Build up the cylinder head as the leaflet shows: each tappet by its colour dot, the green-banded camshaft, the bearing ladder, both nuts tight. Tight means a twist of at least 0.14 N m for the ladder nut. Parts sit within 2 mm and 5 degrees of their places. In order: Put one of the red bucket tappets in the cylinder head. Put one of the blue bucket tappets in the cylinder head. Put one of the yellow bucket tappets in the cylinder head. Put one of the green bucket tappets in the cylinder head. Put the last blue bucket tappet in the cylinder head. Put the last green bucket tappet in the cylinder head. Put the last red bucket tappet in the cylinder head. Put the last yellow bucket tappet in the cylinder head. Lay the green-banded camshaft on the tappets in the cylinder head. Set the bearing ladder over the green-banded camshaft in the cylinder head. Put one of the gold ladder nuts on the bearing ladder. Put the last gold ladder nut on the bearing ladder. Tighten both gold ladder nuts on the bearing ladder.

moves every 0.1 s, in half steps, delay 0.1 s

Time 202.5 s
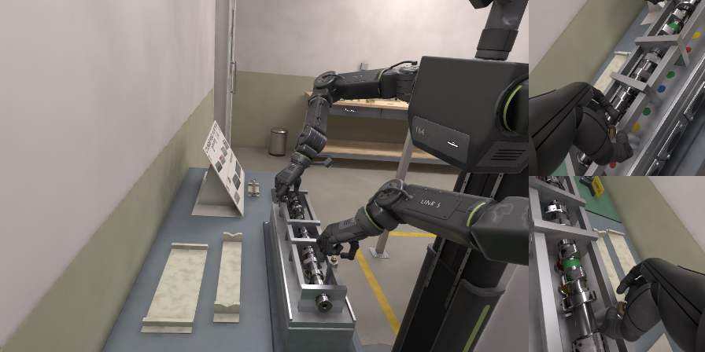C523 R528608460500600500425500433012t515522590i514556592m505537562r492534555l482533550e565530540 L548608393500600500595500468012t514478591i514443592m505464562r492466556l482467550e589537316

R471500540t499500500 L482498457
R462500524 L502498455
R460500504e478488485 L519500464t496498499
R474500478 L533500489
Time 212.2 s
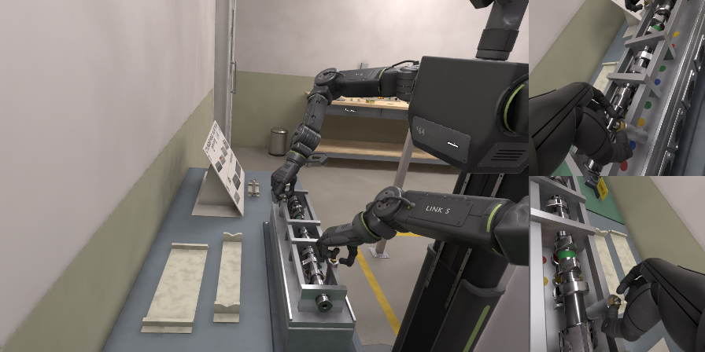C523 R525608462501600500430500429010t514524590i514556592m505537562r492534555l482533550e565527540 L547608389500600500585500448011t514477590i514444591m505464562r492466556l482467550e593533313

Ri501494500 Li500504500
Ri500495500 Li500504500
Rt500496500i500494500 Lt500499500i500504500
Rt501501498i501496497 Lt500498500i500505500
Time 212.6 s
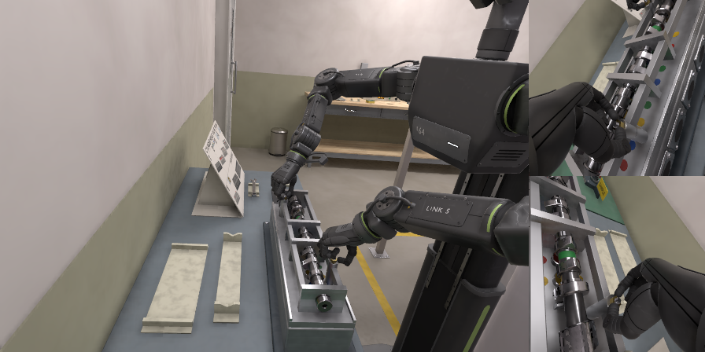C523 R525608462501600500430500429004t514527591i515550592m505537562r492534555l482533550e565527540 L547608389499600500585500448005t514473590i515449591m505464562r492466556l482467550e593533313

Rt502511494i503488492m500500498r500500498l500500498 Lt500498500i500499500
Rt503521488i505482485m500500497l501500498 Lt500499500i500499500
Rt503521487i505480484r500500497 Lt501493496i502509495m500500499r500500499l500500499
Rt503523486i505478483m500500497l501500498 Lt503484490i504517489m500500497r500500497l500500498
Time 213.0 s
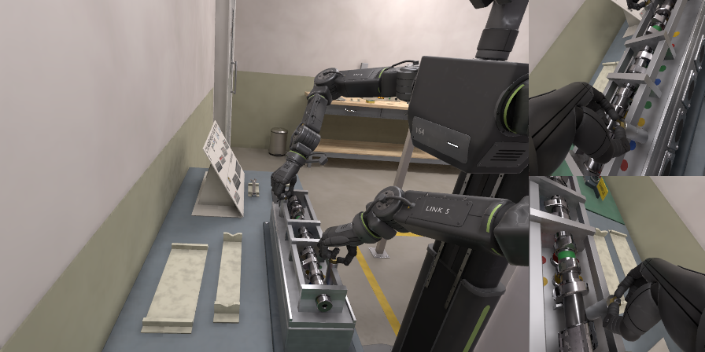C523 R524608462501600500430500429003t515527590i515549591m505537560r492534554l482533549e565527540 L547608389500600500585500448004t514472591i515449592m505464562r492466556l482467550e593533313

Rr500500498 Lt504478485i505522484
Rm500500497r500500498l500500498 Lm500500497l501500498
Rr500500498l500500498 Li505522484m500500497r500500498l501500498
Lr500500498
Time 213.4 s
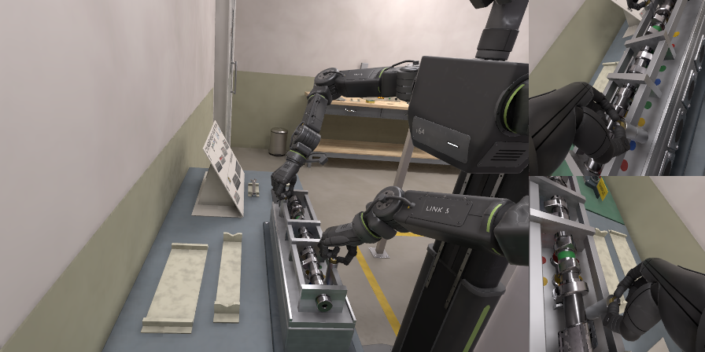C523 R524608462501600500430500429002t515528590i516549592m505537557r492534551l482533547e565527540 L547608389500600500585500448002t515471590i515450592m505464559r492466553l483467548e593533313

Ri505478481m500500498r500500498l500501498 Lt503477484i505522483m500500497r500500498l500500498
Lr500500498l500500498
hold
Rm500501498r500501498l500501498 Lm500500498r500500498l500500498
R503500500500510500500 L503500500500510500500e493488501
R503500500500526503500 L503502500501530499500e487472501
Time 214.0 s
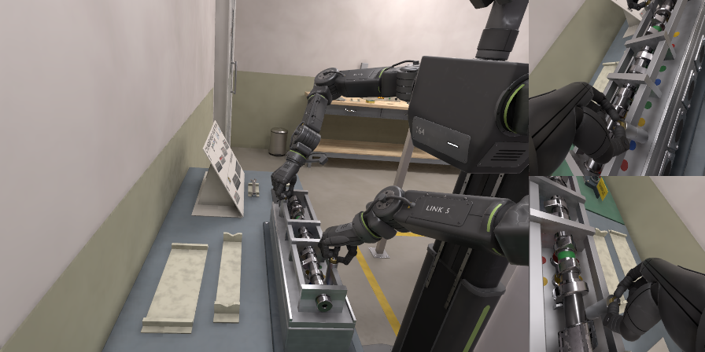C523 R524608462501600500430500429002t515528590i516549592m505537554r492534549l482534544e565527540 L547607389500600500585500448002t514471591i515450592m505464555r492467550l482467545e593532313

R503500500500540503500 L501502501501546499500m500499499r500499498l500499499
R501500501499550501500r500501500 L503502503501556499500
R501500501500552500500 L503502503500558500500
R503500503500552500500 L504502504500560500500e451438526
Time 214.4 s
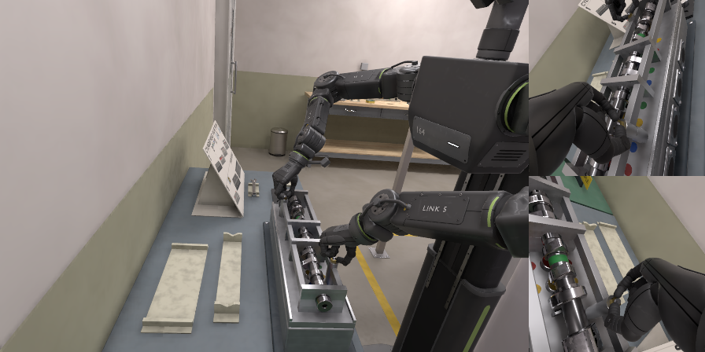C523 R525608462500600500418500443003t513528590i516549592m505538553r492535547l482535543e565530540 L547608389500600500572500431002t515471591i515450592m505463553r492466548l482466544e590527313

R503500503500548500500 L504502504500554500500
R503500503499538501500 L503500503500542500500e453442535
R503500503499530501500 L504500504500532500500
R501500504500524500500 L504502504499526501500e453450543
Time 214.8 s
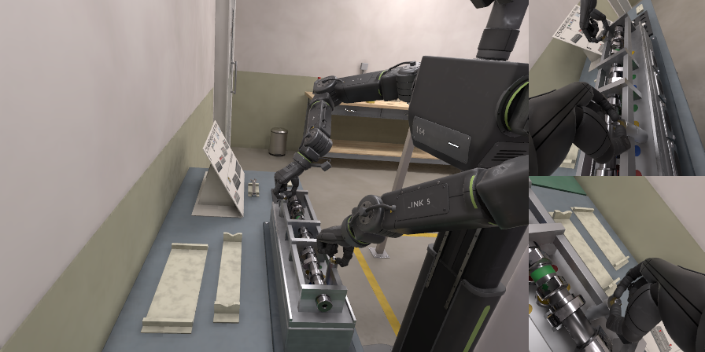C523 R525608462500600500405500468003t511528590i516549592m505538553r492535547l482535543e565534538 L547608389501600501547500412003t516471591i515450592m505463553r492466548l482466543e582516317

R501500504500522500500 L506502503499526501500e460458539
R501500504500526500500e487508485 L501502504499530501500e494510503
R503500506500536500500 L501502504499540501500
R503500506500536500500t509522485i505478482r499501499 L504502504500542500500
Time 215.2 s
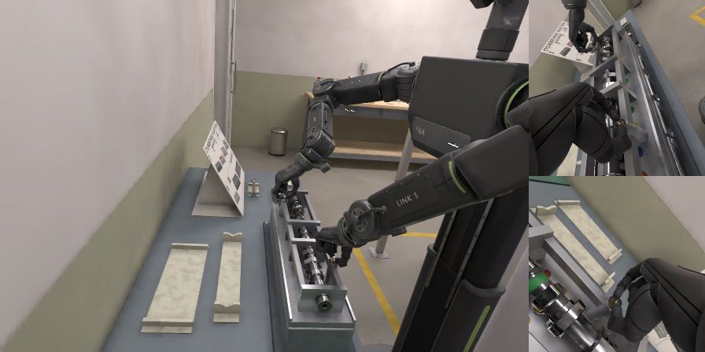C523 R525608462500600500402500481003t510528590i516549592m505538553r492535547l482535543e563536536 L547607389500600500533500406003t517471591i515450592m505463553r492466548l482466543e577510322

R503500506500526500500
L506502503
Rt511523484 Lt498478484i506523482m500499499r500499499l500499499
hold
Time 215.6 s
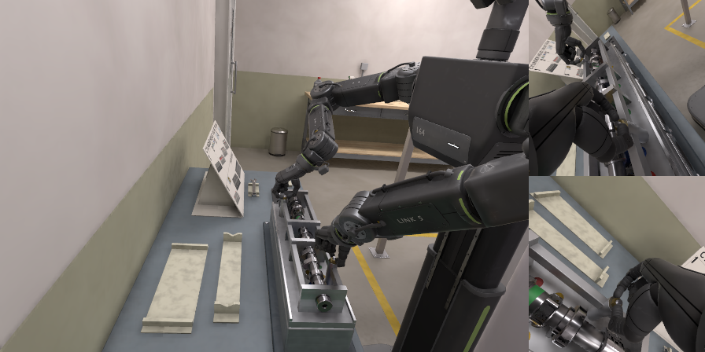C523 R525608462500600500400500497003t509528590i516549592m505538553r491536547l482535543e562538534 L547607389500600500516500401003t519471591i515450592m505463553r492466548l482466543e581518318

L506502503500502500500
hold
hold
hold
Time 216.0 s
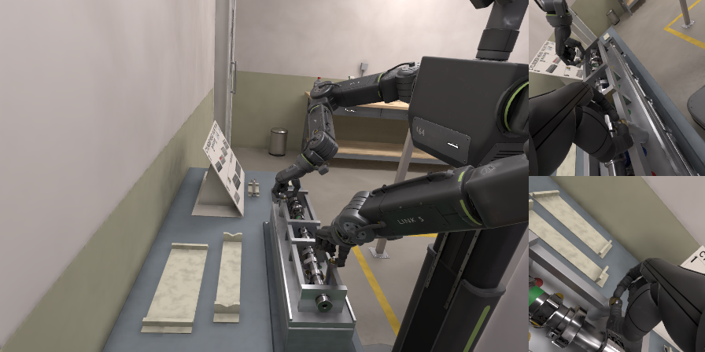C523 R525608462500600500400500497003t511528590i516549593m505538553r491536547l482535543e561538534 L547607389500600500516500401003t519471591i515450592m505462552r492465547l482465542e581518318

Rt507518489i503482487 Lt498483489i504519487r500499500
Rt503507497i501493496 Lt499494497i502507497
Rt500499500i500501500 Lt500501500i500499500r500501500
Rt500498500 Lt500502500r500501500
Rt499497500i499502500 Lt500503500i499498500
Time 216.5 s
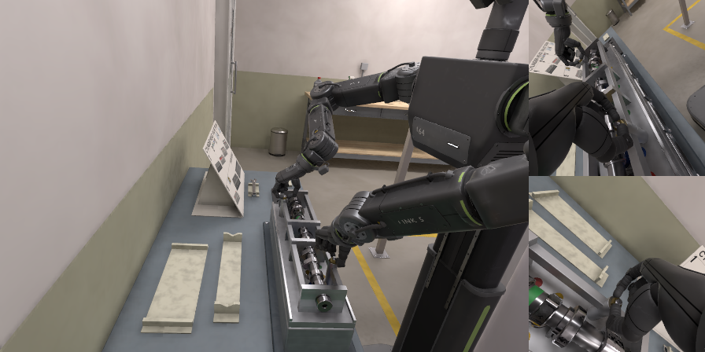C523 R525608462500600500400500498004t512527590i516550593m505538553r491536547l482535543e561538534 L547608389500600500515500401003t519471590i516450592m505462552r492465547l482465542e581518318

Rt499497500i499502500 Lt500503500i499497500
Rt500495500i499506499m500500501r500499501l500500501 Lt499506500i499494500m500501501r500500501l500500501
Rt502495500i499509498m500499504 Lt497507500i499494499m500501505r500501503l501502502
R501500499m500498506r500498505l501498504 Lt497505500m500502506r499499504l500501503
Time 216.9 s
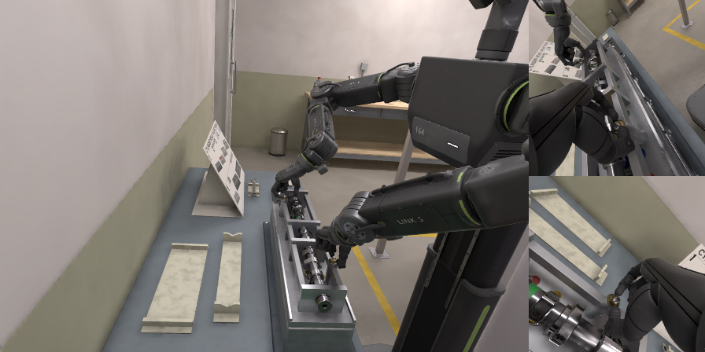C523 R525608463500600500400500498010t511523590i515554592m505538553r491535547l481535543e562538534 L547608390500600500515500401010t519476591i514445592m505462553r492465547l482465543e581518318

Rt502498500i499503499m500499506r500499504l500499503 Lt497502500m500501506r500501505l500501505
R503498500m500500505l501499505 L501496501t498500500m500500505l500501504
R503488503t501500500i500498500m500500504r500500502 L499488501m500500504r500500502
R502480509l501499503 L494480500t499500500r500500502l501501502e509508495
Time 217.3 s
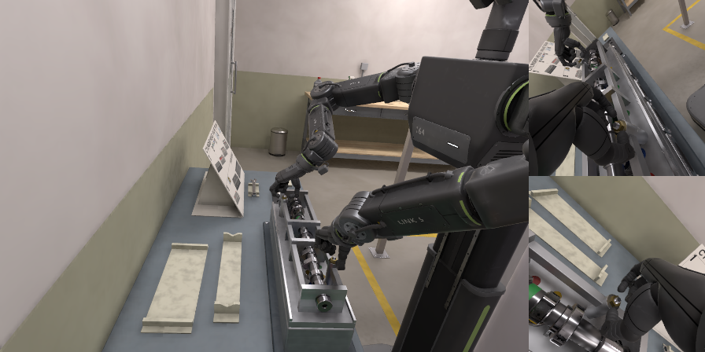C523 R525608463500600500400500498015t513520590i514559591m505537560r491534551l482533547e562538534 L547608389500600500515500401014t515479591i514442592m505463560r492466553l482467548e581518318

R501476516r500500502l500500501 L487476498e512512492
R502478520l500500501 L483478496r500500502
R502486517r500500502 L486486497l500500501
Lr500500501
